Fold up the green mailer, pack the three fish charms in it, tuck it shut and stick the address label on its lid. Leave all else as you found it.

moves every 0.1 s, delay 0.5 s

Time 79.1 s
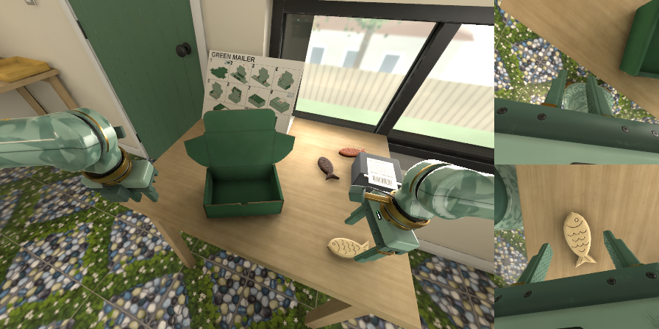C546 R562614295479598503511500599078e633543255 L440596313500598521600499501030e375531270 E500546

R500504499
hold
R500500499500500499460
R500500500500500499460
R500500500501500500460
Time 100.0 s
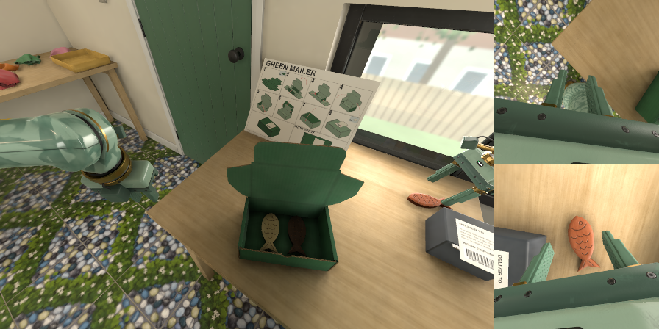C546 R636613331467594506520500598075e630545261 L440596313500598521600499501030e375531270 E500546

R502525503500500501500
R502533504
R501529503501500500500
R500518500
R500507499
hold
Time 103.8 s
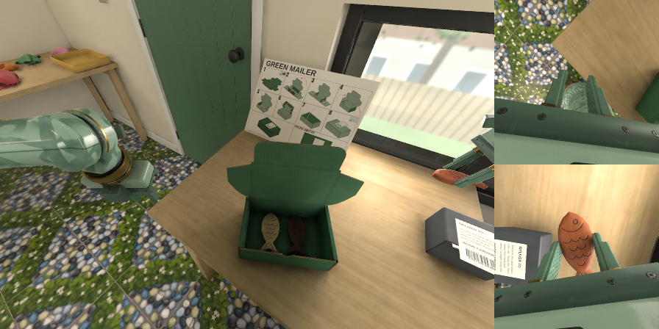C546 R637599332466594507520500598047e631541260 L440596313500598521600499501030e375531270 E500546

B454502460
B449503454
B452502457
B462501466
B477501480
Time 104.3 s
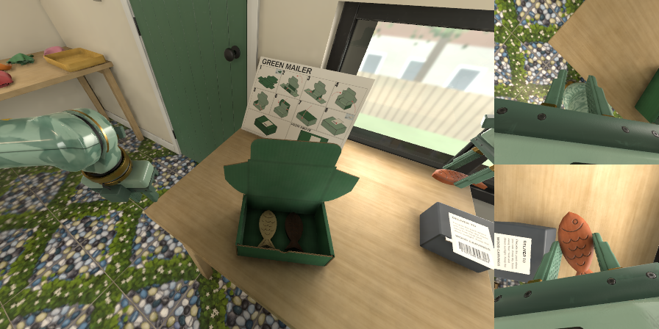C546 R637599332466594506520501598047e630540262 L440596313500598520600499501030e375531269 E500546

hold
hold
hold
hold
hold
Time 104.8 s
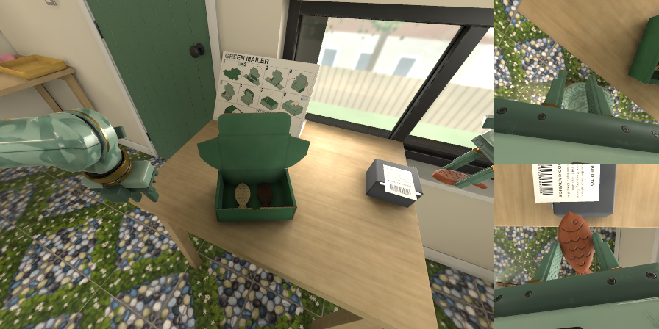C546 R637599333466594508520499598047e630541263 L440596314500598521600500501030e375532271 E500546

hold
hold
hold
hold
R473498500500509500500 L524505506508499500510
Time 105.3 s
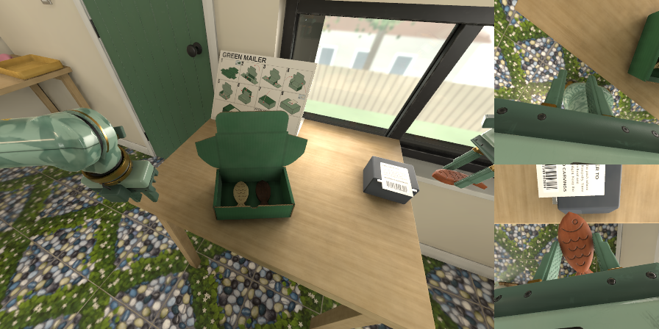C546 R637599332466594507520500598047e631541261 L440596313500598521600500501030e375531270 E500546

R445497501500517500500 L549510514515499501500
R434497500500520500500 L560512516518499501500
R434497500500521501500 L560512516518499500500
R433496500500521501500 L558516517518499500500
R433496500501521501500 L552522519516499500500
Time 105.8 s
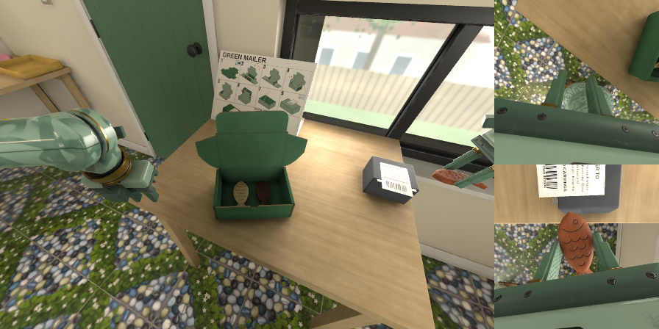C546 R636599332466594507521500598047e631541260 L440596314500597522600500501030e375531270 E500546

R433496500501521501500e496493511 L535535524511499499500
R433496500500521501500 L516544526506500499500
R433495500500521501500 L503537520
R433496500500521501500 L500523511501500500460
R435497500500520501500 L500509504
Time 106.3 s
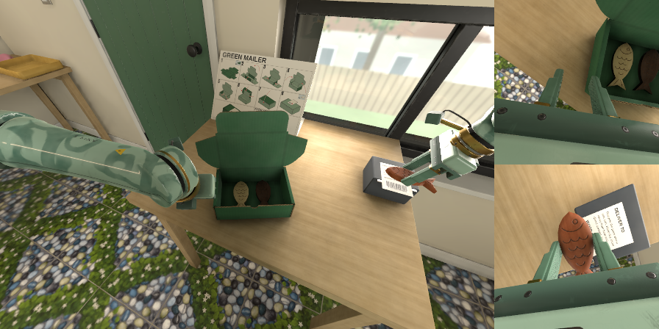C546 R601598332473594519556499583047e634540251 L471604323497586551600501503040e400534293 E500546

R435499501500520501500e467487548
R435502504500520501500e461486549 L499501500
R436504507501519501500e450486550
R437506508501518501500e445490546
R437506509500518501500
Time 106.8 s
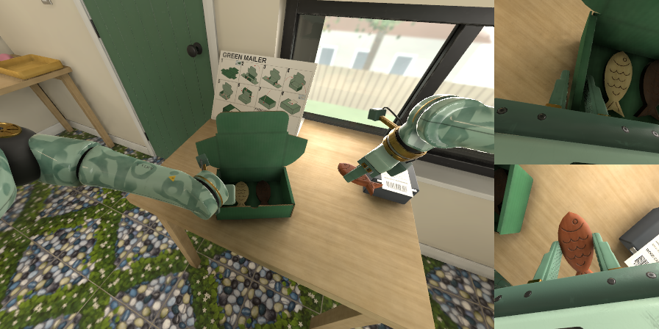C546 R570597332481594528581499559047e629537264 L477620333497582557600501505023e412548299 E500546

R436507509500518501500
R440507509500517500500
R462504505500511500500
R487501502 L500501499500500500500
R500499501 L500501499
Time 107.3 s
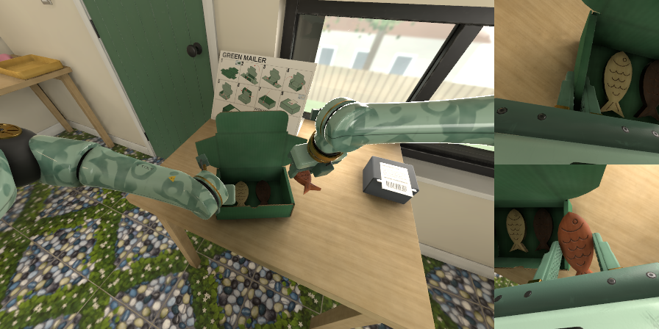C546 R532599335492594533597499524047e605530290 L477621333497582557600500505009e412548299 E500546

R501499500500500501500
R500502500
R501516501
R501530501500501501500
R500537500 L500501500
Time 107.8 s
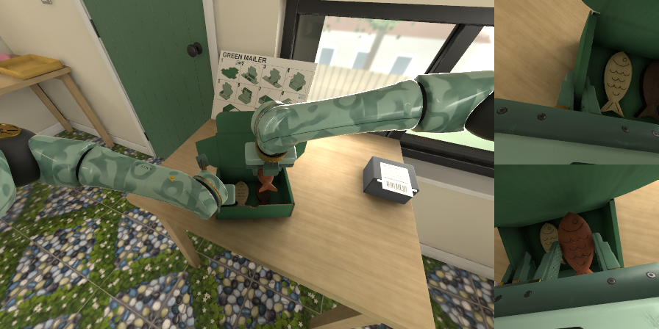C546 R512601338499594534600499505047e580528301 L477621333497582557600500504009e412548299 E500546

R500537500
R501532500
R501524500
R501513500
R500504499500499500512
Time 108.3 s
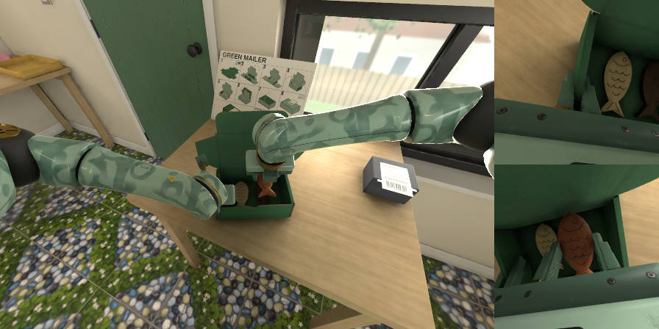C546 R512610338498594534600501504047e579533302 L477621333498582557600500504009e411548299 E500546

hold
R500499500500500500500
hold
hold
hold
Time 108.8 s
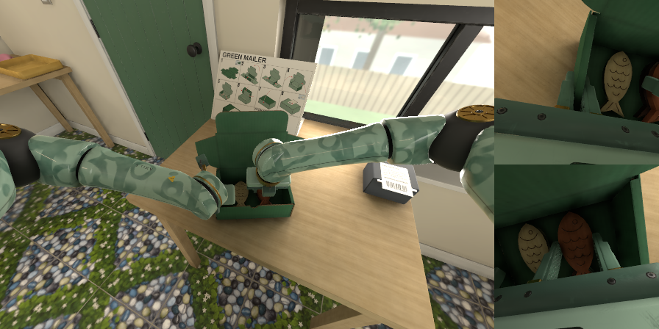C546 R512623338498594534600501504047e578543303 L477621333497582557600500504009e411548299 E500546

R500471492
R502444485499502502500
R510439484493508511500
R518447488487515520500
R524460495483519525500
R525469499482520528481
R526473500481521530500
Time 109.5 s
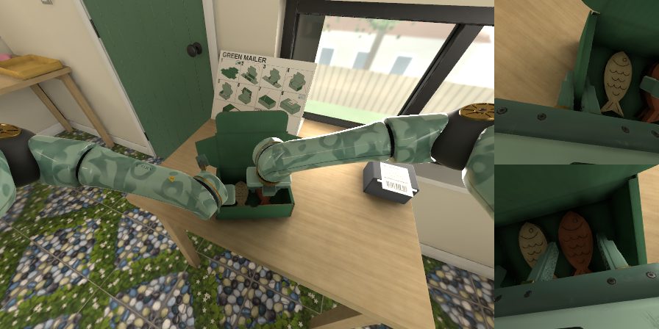C546 R512618337498594534600501504059e579540302 L477621333497582557600500504009e411548299 E500546

R526474501481521530500
R525474503481521529500
R524474505480521528500
R519476507478519528500
R514478511477516529500
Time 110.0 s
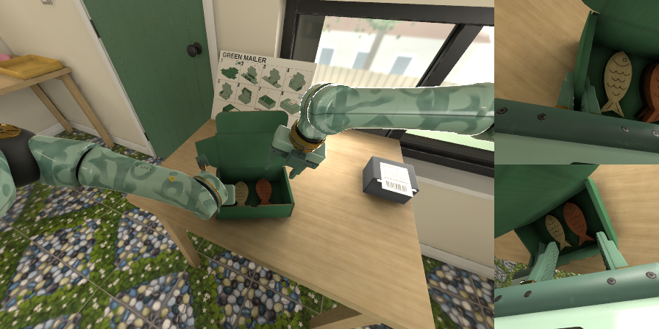C546 R521593333471594517591532475057e602532292 L477621333497582557600500504009e412549299 E500546

R507480516475513529500e501525498
R502482519473510528500e491536507
R497486520475507525500e481551512
R495489520477505523500e472559513
R494491521476504523500e463559513
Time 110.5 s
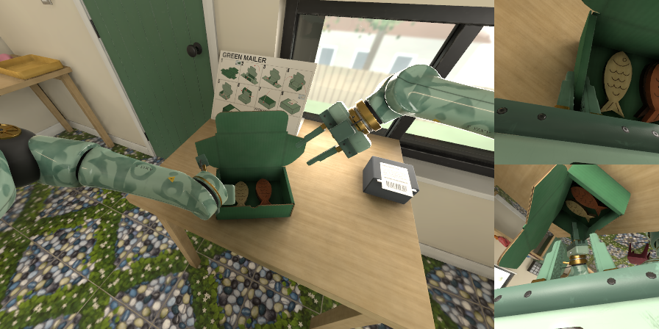C546 R534579335430571504548552429040e620539277 L477621333497582557600500504009e411549299 E500546

R494489524474505525500e455555514
R495492521477504522500e459542510
R497497511487502512500e477520505
hold
R498500499500500501500
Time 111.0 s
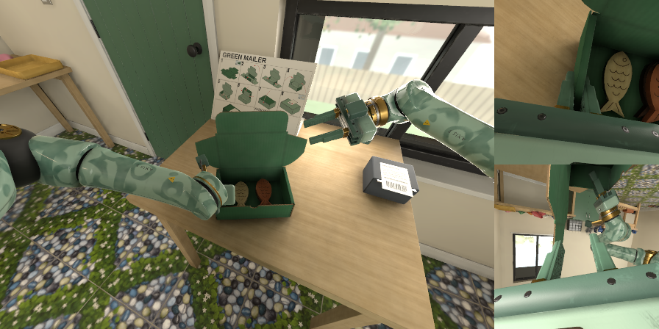C546 R535570345405530496513527405040e614560280 L477621333497582558600500504009e411549299 E500546

hold
R499500500
R494499500
R481499500e486509503
R470500500e477515505
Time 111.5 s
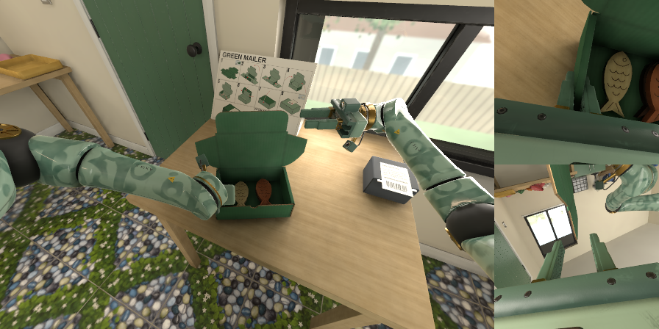C546 R534567353400500496504499400040e599576284 L477621333497582558600500504009e412549299 E500546

R467501500e477513505
R474500499501499500460e484507504
R487499499
hold
hold
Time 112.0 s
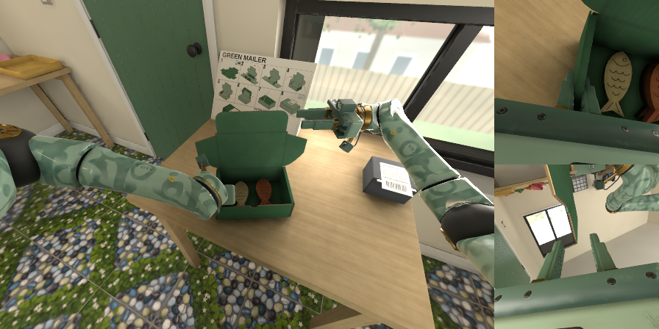C546 R530567353400500496504500400040e596578285 L477621333497582558600500504009e411549299 E500546

R501500497508500500500
R501501491525500501500
R501502487538500501500
R500505486542500501500
R500507487544500501500
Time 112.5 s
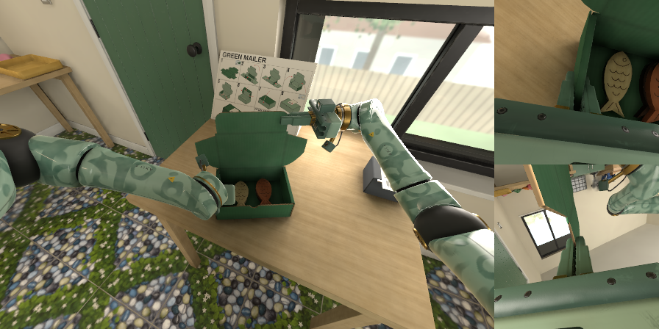C546 R519567353400500495505500400002e589582286 L477621333497582558600500505009e412549299 E500546

R500509489544500501500e487518490
R500511491544500501500
R500512492544499501500
R500514494544499501500
R500514496544500501500
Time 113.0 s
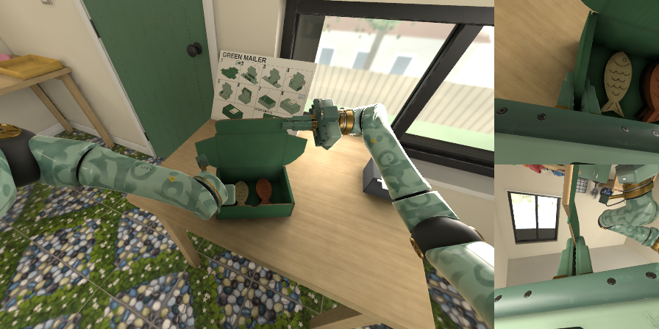C546 R520568348400500495504545411002e588587283 L477621333497582558600500505009e412549299 E500546

R500515498544500501500e480510496
R499515501544500501500e478507499
R499514503543500501500e480504501
R499513505543500501500e482502504
R500512507543500501500e482499506
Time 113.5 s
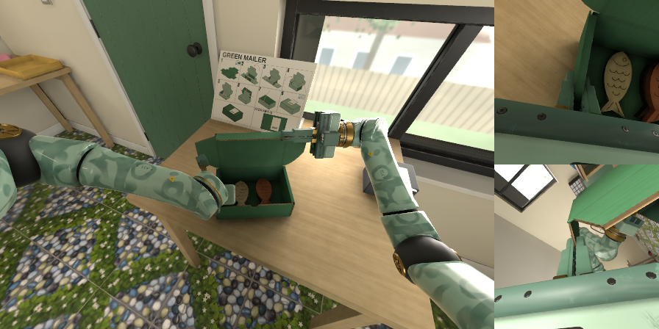C546 R520574343400500496501595470002e582596278 L477621333497582558600500505009e412549299 E500546

R500511509544500501500e482496508
R500508508536500500500e486495507
R500503505519500500500
R500501502506501499510
hold
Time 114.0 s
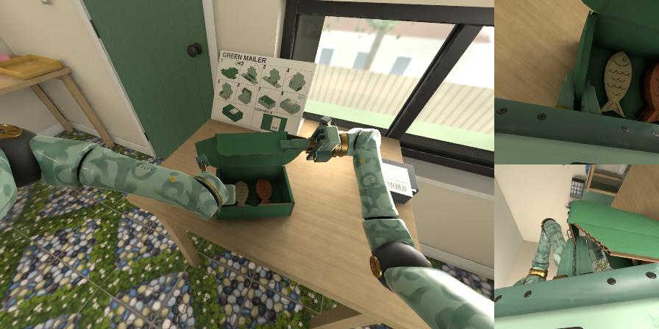C546 R520582344400499496497588547002e571599277 L477621333497582558600500505009e412549299 E500546

R500500499500500499500
hold
R504500500499500500500
R514499499496500499500
R523498499494500499500
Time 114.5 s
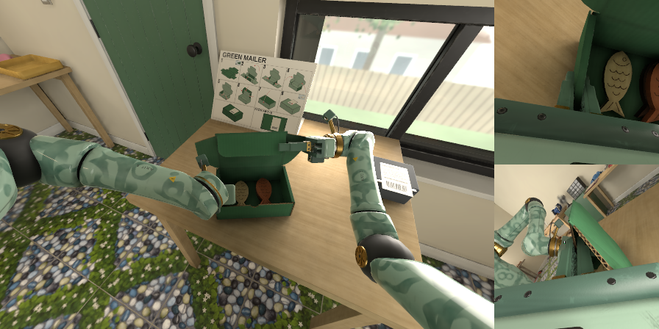C546 R520585347400499495496556583013e565598280 L477621333497582558600500505009e412549299 E500546

R526498499493500500500
R527500499497499497500
R527503499507495492500
R528506499515492488500
R529507500517491486500
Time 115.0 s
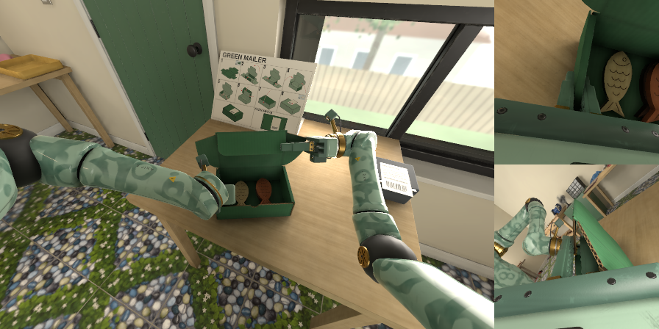C546 R522585347400500495496558581012e568598280 L477621333497582558600500505009e412549299 E500546

R526507503517492486500
R521508508518493486500
R513509514519495486488
R505509520519497486500e497482514
R499510524519497487500e493483513
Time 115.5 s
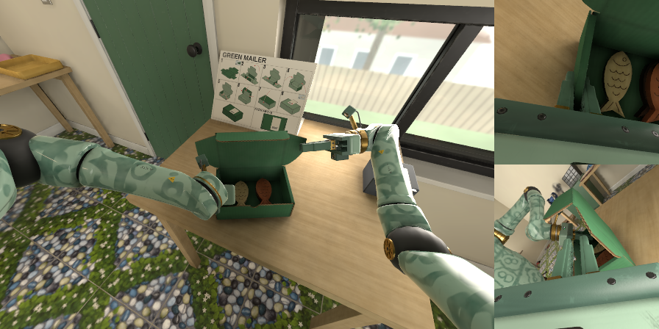C546 R537586347401510490497554584012e580592282 L477621333497582558600500505009e412549299 E500546

R496510526520497487500
R486511521517498489500
R470513508511500494500
R466512499
R480506498501501499500
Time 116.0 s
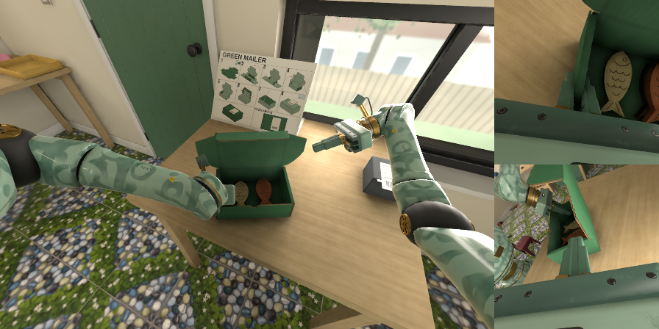C546 R546591353409539487496524597000e584581289 L477621333497582558600500505009e412549299 E500546

hold
hold
hold
R501499493
R503499487500500500515
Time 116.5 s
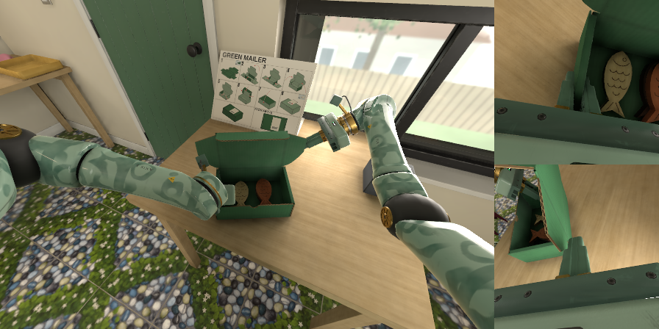C546 R536597360416554496495500600000e575581292 L477621333497582558600500504009e412549299 E500546

R502500484
R498500484500499500537
R494500489
R490499496500500501504
R486499498
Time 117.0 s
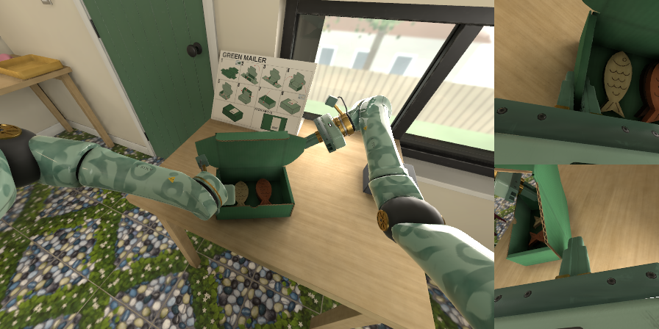C546 R535597359416554496495500600000e575583291 L477621333497582558600500504009e412549299 E500546

R483500497500500501507
R481500495e488507497
R481500493500500500488e488507497
R481500494e488506497
R482500497499500500477e489504499
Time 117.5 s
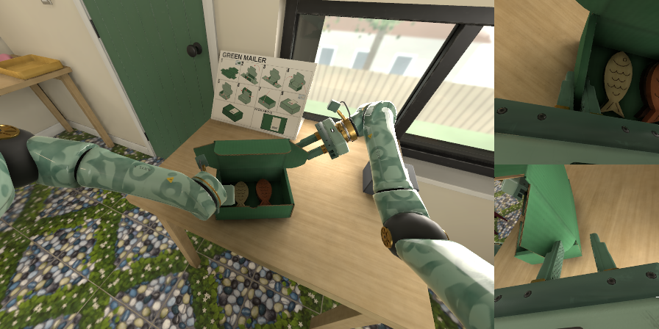C546 R534597353416555496495500600041e577588286 L477621333498582558600499504009e411549299 E500546

R483499501
R484500503500500500487
R487500505
R489500506
hold
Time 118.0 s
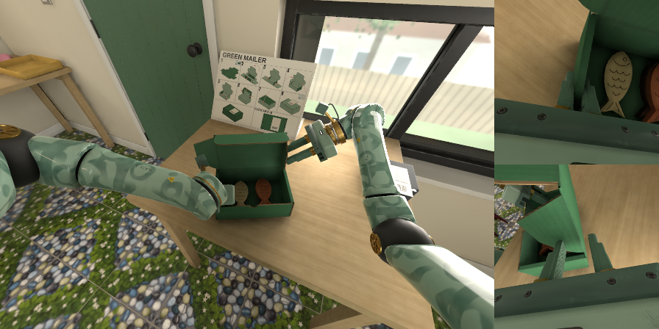C546 R525598351416554496495500600036e572592285 L477621333497582558600500505009e411549299 E500546

hold
hold
hold
hold
hold
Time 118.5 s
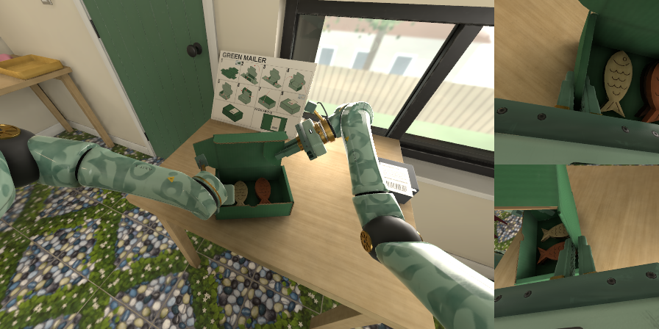C546 R519597352416555496495500600007e567591287 L477621333497582557600500506009e411549299 E500546

hold
hold
hold
hold
hold
hold
hold
R497500500
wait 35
R499499500500500501528
R506497498
R514495496500501500500
R519494495
R521494494500501499500 L501500499499501500526
R533490488499503496500
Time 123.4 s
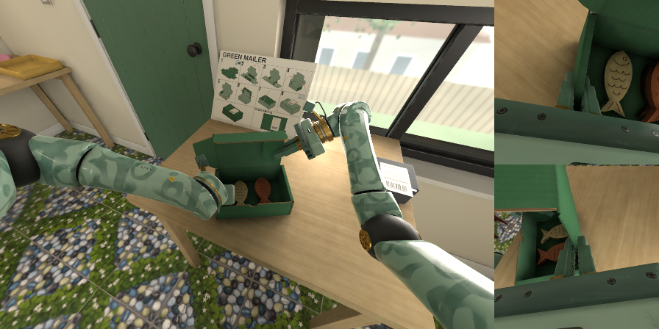C546 R519597352416555496495500600007e567590287 L477621333497582558600500506009e412549299 E500546

R545488481499508492500e539504483 L501496499
R541491479497519491500e534513473 L500475497499500500500e496480500
R529497481495529492500e523521467 L497454495498501499500e489466497
R520502484495533494500e514523466 L492453498497509496500
R515504486495534495500e508521468 L487463503497519493500
